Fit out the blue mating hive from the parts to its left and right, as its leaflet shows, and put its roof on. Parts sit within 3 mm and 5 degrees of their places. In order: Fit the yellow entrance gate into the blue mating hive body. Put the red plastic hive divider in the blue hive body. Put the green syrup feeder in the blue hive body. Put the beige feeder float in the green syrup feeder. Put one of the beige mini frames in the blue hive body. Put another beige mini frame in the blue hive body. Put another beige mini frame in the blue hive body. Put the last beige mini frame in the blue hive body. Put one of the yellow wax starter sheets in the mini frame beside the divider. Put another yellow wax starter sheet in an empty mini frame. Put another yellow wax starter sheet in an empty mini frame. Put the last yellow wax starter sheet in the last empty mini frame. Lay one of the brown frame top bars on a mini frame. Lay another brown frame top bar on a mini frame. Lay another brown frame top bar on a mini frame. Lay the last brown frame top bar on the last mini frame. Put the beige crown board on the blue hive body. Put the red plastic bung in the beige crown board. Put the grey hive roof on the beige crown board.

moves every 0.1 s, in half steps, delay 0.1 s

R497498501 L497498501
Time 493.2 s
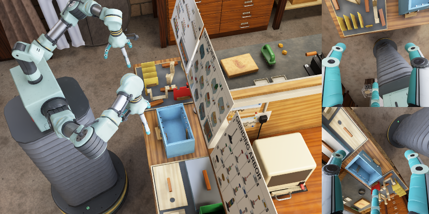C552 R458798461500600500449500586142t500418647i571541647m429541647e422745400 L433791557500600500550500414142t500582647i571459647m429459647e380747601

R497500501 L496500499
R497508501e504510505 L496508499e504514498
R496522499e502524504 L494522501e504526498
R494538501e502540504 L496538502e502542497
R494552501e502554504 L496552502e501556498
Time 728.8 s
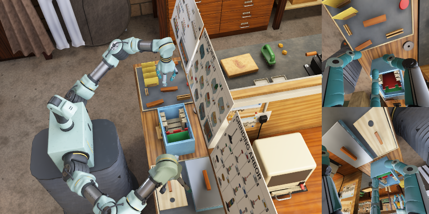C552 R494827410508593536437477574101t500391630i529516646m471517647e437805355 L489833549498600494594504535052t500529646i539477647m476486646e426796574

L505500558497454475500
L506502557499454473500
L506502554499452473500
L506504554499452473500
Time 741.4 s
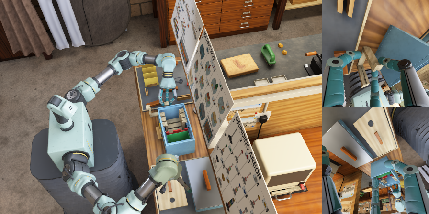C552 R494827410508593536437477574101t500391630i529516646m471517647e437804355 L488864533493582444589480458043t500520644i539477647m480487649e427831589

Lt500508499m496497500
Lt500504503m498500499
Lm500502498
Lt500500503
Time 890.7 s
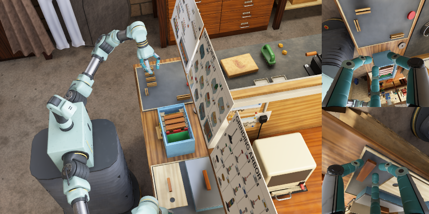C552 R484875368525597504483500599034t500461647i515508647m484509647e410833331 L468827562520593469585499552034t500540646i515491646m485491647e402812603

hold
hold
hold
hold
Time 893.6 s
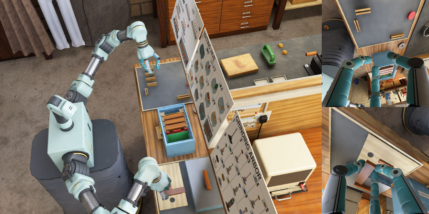C552 R483856405522597503484501599016t500465649i507501645m494501646e430816345 L468827562520593469585499552034t500540646i515491646m485491647e402812603

R493444643500500507500
R493446643500498507500e575434616
R494448644500498507500
R495450643499498509500
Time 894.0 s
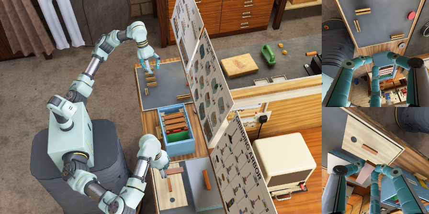C552 R483848426518598502483501599016t500465649i507501645m494501646e442806360 L468827562520593469585499552034t500540646i515491646m485491647e402812603

R497452644
R498456646499500509500
R499464648500498507500
R498472649500498507500
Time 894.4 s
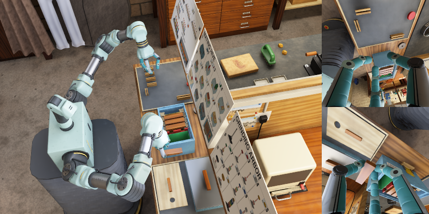C552 R483841449514599502483501599016t500465649i507501645m494501646e451797379 L468827563520593469585499552034t500540646i515491646m485491647e402812603

R501482649500498507500
R501488649500500507500
R503492650500500507500
R503496650
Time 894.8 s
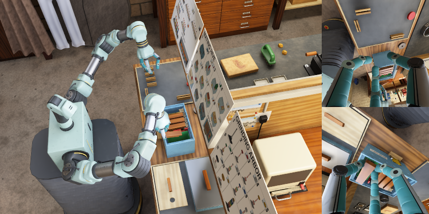C552 R483838472509600501482501598016t500465649i507501645m494501646e457793402 L468827563520593469585499552034t500540646i515491646m485491647e402812603

R503500650499498504500
R504504648
R504510641
R504516629
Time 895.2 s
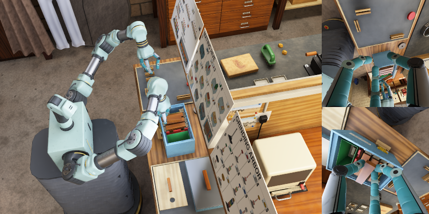C552 R484838495506600500481501598016t500465649i507501645m494501646e458792426 L468827563520593469585499552034t500540646i515491646m485491647e402812603

R503522602
R501522572
R500516540
hold
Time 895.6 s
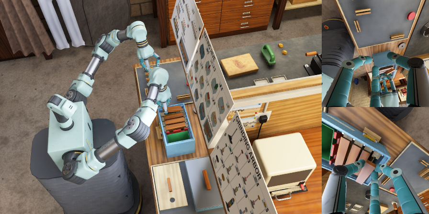C552 R485842511506600500481501598016t500465649i507501645m494501646e455795445 L468827563520593469585499552034t500540646i515491646m485491647e402812603

R498502503
hold
hold
hold
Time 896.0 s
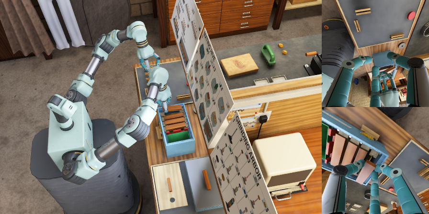C552 R485842513507600501481501598016t500465649i507501645m494501646e455796447 L468827563520593469585499552034t500540646i515491646m485491647e402812603

hold
hold
hold
R497498493
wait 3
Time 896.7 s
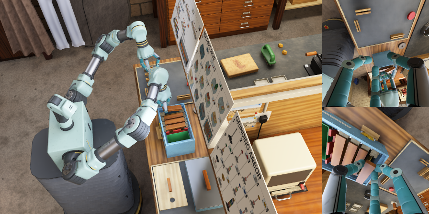C552 R485842512507600501481501598016t500465649i507501645m494501646e455796447 L468827563520593469585499552034t500540646i515491646m485491647e402812603

hold
R497500498496500499500
R496502499491500496500
R494504501485502493500
R493506503482502491500
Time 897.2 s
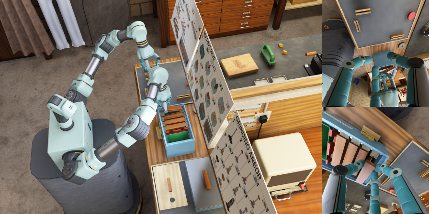C552 R485843512507600498481503598016t500465649i507501645m494501646e455796448 L468827563520593469585499552034t500540646i515491646m485491647e402812603

R493512503482502491500
R494518501485500493500
R497518498
hold
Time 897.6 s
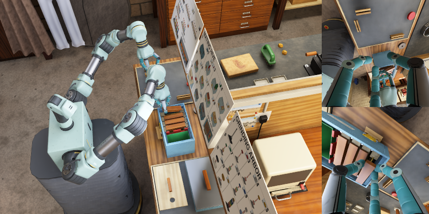C552 R485845513511599489482513598016t500465649i507501645m494501646e452795453 L467827563520593469585499552034t500540646i515491646m485491647e402812603

hold
hold
hold
hold
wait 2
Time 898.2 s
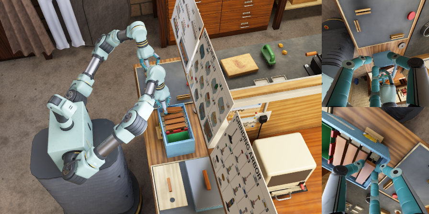C552 R485846513512599488482514597016t500465649i507501645m494501646e452796454 L468827563520593469585499552034t500540646i515491646m485491647e402812603

hold
R497498498
R497500501
R497504501
R498508499
R498510496
R499512494
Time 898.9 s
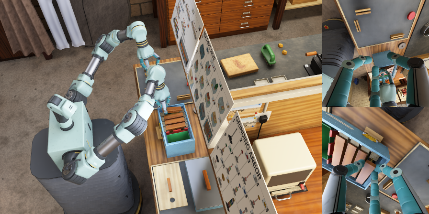C552 R485847513512599488482514597016t500465649i507501645m494501646e452796454 L468827563520593469585499552034t500540646i515491646m485491647e402812603

R497508493
hold
R497502498
R496500502
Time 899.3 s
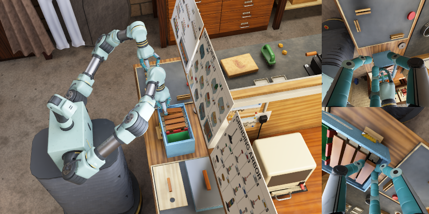C552 R485849513512599488482514597016t500465649i507501645m494501646e453797453 L468827563520593469585499552034t500540646i515491646m485491647e402812603

hold
hold
R498498496
R499498494
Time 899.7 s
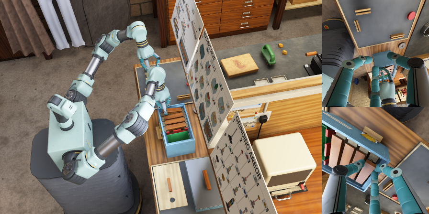C552 R484849513512599488482514597016t500465649i507501645m494501646e453797454 L468827563520593469585499552034t500540646i515491646m485491647e402812603

R501498496
R501498498500502500500
hold
R500498500500504500500
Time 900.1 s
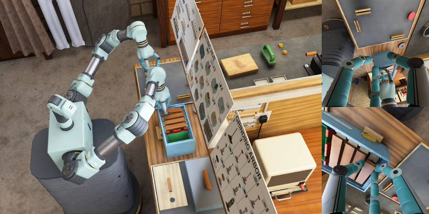C552 R485849513512599488482514597016t500465649i507501645m494501646e453797454 L468827563520593469585499552034t500540646i515491646m485491647e402812603

hold
hold
hold
hold
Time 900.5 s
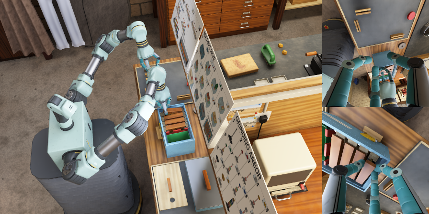C552 R485849514511599488484514598016t500465649i507501645m494501646e453798455 L468827563520593469585499552034t500540646i515491646m485491647e402812603

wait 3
Rt500488499i507504500m493504500
Rt500483499
Rt500483498i507504500
R498498496t500494499i508506501m491506501
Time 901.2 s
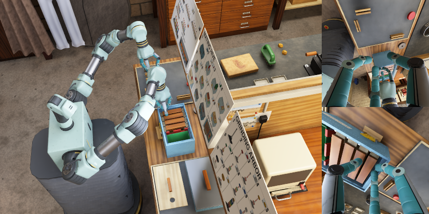C552 R485849514512599488484514598031t500453648i512503645m490503645e453798455 L468827563520593469585499552034t500540646i515491646m485491647e402812603

Rt500506499i505506501m495504501
Rt500510500i506508502m497503501
Ri505510504m499504502
Rt500504500i504510504m499504503
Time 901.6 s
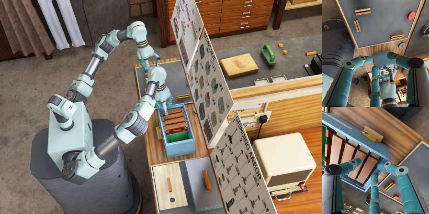C552 R485849513512599488484514598036t500456647i515506644m484507646e453798454 L468827562520593469585499552034t500540646i515491646m485491647e402812603

Ri502510504m500504503
Ri501509503
Ri501509503m501503501
Rm501502499
Ri501508503m502502498
Ri502508503m500502498
R496500502
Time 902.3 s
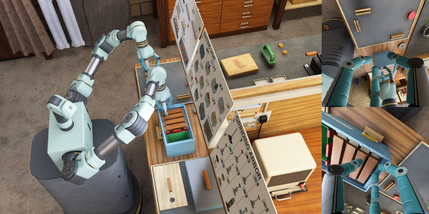C552 R485849513511599488484514598034t500458647i514507647m485508647e453798454 L468827563520593469585499552034t500540646i515491646m485491647e402812603

R496492502
R497478501i502501499m499498501
R497458501i503501498
R496440499i504502499
R497438498t500501500i501501499m501500500
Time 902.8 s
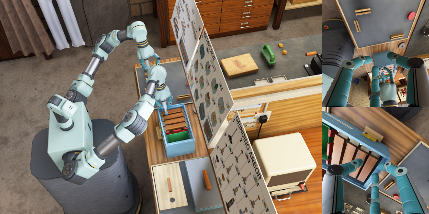C552 R485847513511599488484514598035t500458647i515507646m484508647e452796455 L468827563520593469585500552034t500540646i515491646m485491647e402812603

R496450495t500502500i499501501
R498468496
R498482496i498500501m500501500
hold
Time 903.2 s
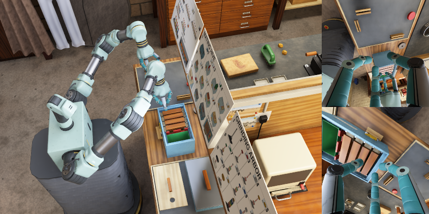C552 R485839514512599488484514598035t500460647i516509646m485508647e448793457 L467827563520593469585499552034t500540646i515491646m485491647e402811603

hold
hold
hold
hold
R497500479t500510499i508505500m493505499
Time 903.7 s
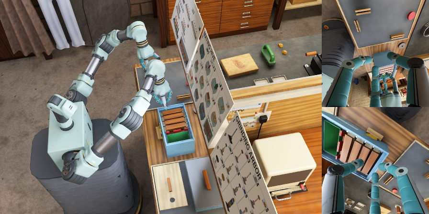C552 R485838514512599488484514598034t500460647i515508647m485508647e448792458 L468827563520593469585499552034t500540646i515491646m485491647e402812603

R494502458500498500500t500513499
R492504421500492500500t500504499i506503499m495503499
R487506391501482503500t500499499i498499498m502499498
R486508371501470503500t500503500i501501500m498501500
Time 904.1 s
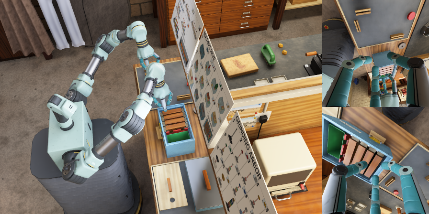C552 R485838507512599488482514597038t500469646i522512646m479512646e450791452 L468827563520593469585499552034t500540646i515491646m485491647e402812603

R485510366501460506500t500505499i497499499m503498499
R485510373500452507500t500514497i488493495m511493495
R485510383500448507500t500519493i478487488m522487488
R486510393500446507500t500517493
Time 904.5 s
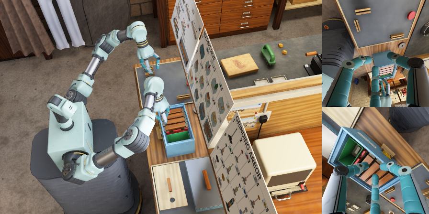C552 R483840488512599491462513592022t500477644i515509644m485508643e456789428 L468827562520593469585499552034t500540646i515491646m485491647e402812603

R489510400498446506500t500494503i512507505m488507505
R488510404498446506500t500487506
R492512406498446506500
R491512408500446507500
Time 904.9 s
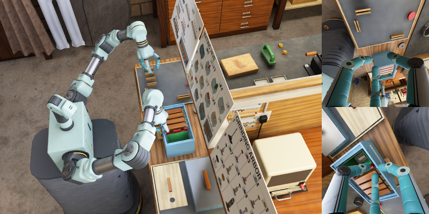C552 R481842473511599494438512577027t500477646i518510645m482510645e457790410 L468827563520593469585499552034t500540646i515491646m485491647e402812603

R493514412500446507500
R493518412500448507500
R494522415500448507500
R496526414500448507500
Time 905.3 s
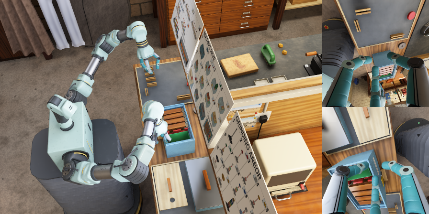C552 R480845460509600497418509557036t500474647i523513647m477513646e455792396 L468827563520593469585499552034t500540646i515491646m485491647e402812603

R500530416500446507500
R502534416498446506500
R502540416498446506500
R505544412498446506500
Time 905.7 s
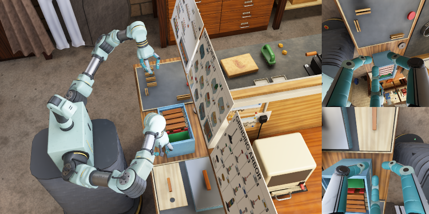C552 R480849447506600499405506531036t500474646i523513647m477513646e453796383 L468827563520593469585499552034t500540646i515491646m485491647e402812603

R506548411500446507500
R508554403500446507500
R510562397500448507500
R514572394499456504500
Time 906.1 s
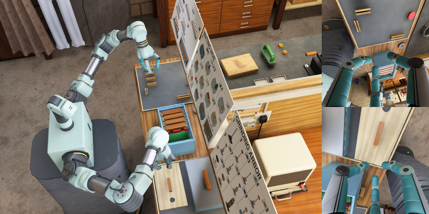C552 R481857434502600500400502504036t500474646i523513647m477513646e450801372 L468827563520593469585499552034t500540646i515491646m485491647e402812603

R514576397499464504500
R514570416
R513556439
R507536467
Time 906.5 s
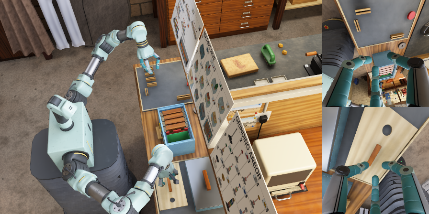C552 R484869419500600500401500485036t500474646i523513647m477513646e445809361 L468827562520593469585499552034t500540646i515491646m485491647e402812603

hold
hold
hold
R498498499
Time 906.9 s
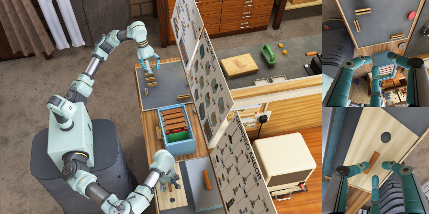C552 R485872416500600500401500484036t500474646i523513647m477513646e444812358 L468827562520593469585499552034t500540646i515491646m485491647e402812603

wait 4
R499496502
hold
hold
R499498502
hold
hold
R503508499501498498500
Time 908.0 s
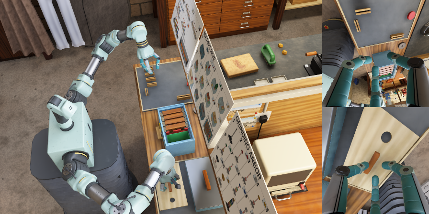C552 R485872416500600500401500484036t500474646i523513647m477513646e444812358 L468827562520593469585499552034t500540646i515491646m485491647e402812603

R507518500
R510526499
R512526500
R509518501
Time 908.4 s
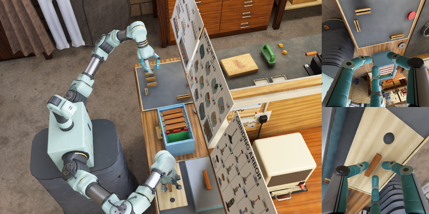C552 R486875416500600500401500484036t500474646i523513647m477513646e445813358 L468827562520593469585499552034t500540646i515491646m485491647e402812603

hold
hold
hold
hold
Rt500508500i493496500m507496500
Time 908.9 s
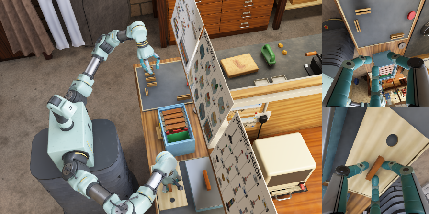C552 R487877417500600500401501484036t500474646i523513647m477513646e446815359 L468827562520593469585499552034t500540646i515491646m485491647e402812603

Rt500512500i490494500m510494500
Rt500512500i489494500m510494500
Rt500503499i495497498m504498498
Rt500511493i486491491m514492491
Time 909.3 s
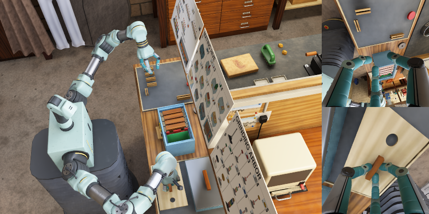C552 R487877417501600500401501484019t500483648i515509647m485509647e446815359 L468827562520593469585499552034t500540646i515491646m485491647e402812603

Rt500521487i477485482m523485482
R498490499t500525484i475483480m525483480
R498472499t500525484i483484485m516484486
R503444499t500526484i485483486m515483487
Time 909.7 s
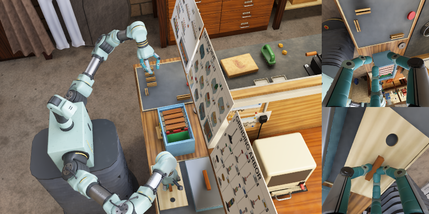C552 R487877416500600500401501484008t500484645i505508642m494508641e446815359 L468827562520593469585499552034t500540646i515491646m485491647e402812603

R507410500t500524486i480484483m520484484
R515380503
R517360506
R521354516m519484483
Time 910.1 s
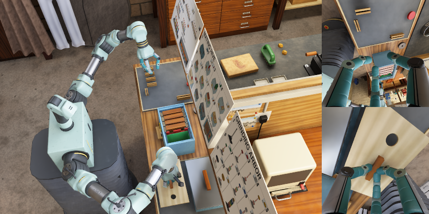C552 R489864416501600500401501484007t500484645i505508642m495508642e445809360 L468827562520593469585499552034t500540646i515491646m485491647e402812603

R521358526
R520376546500498500500
R516400568
R511426593
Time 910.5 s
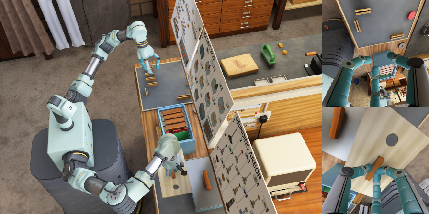C552 R492843421500600500401500483007t500484645i505508642m495508642e444798368 L468827562520593469585499552034t500540646i515491646m485491647e402812603

R508450620
R506470638
R506486649500498500500
R503496653500498500500
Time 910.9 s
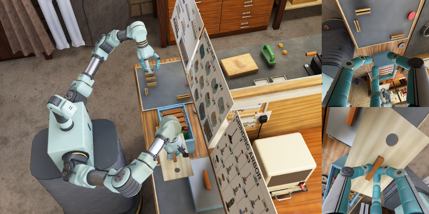C552 R494836438500600500402500483007t500484645i505508642m495508642e449791382 L468827562520593469585499552034t500540646i515491646m485491647e402812603

R504500655
R502504654
R503508653
R503514650
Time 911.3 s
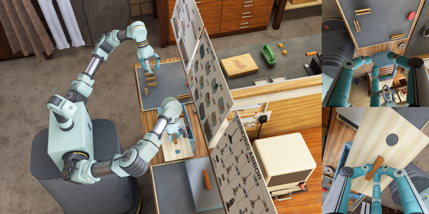C552 R496836462500600500402500482007t500484645i505508642m495508642e455789402 L468827563520593469585499552034t500540646i515491646m485491647e402812603

R504520641
R502524621
R502526592
R501522558
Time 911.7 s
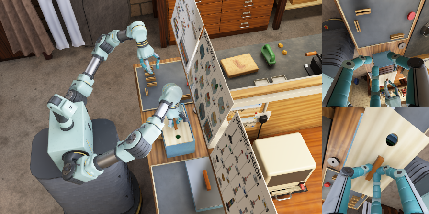C552 R497839484500600499402500482007t500484645i505508642m495508642e458791423 L468827563520593469585499552034t500540646i515491646m485491647e402812603

hold
hold
hold
hold
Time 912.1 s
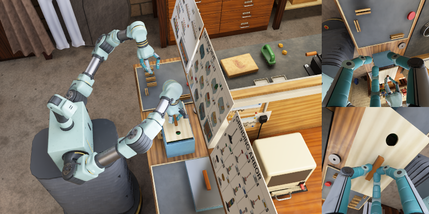C552 R497842489500600500402500482007t500484645i505508642m495508642e459794430 L468827563520593469585499552034t500540646i515491646m485491647e402812603

R497498498500498500500
hold
hold
hold
hold
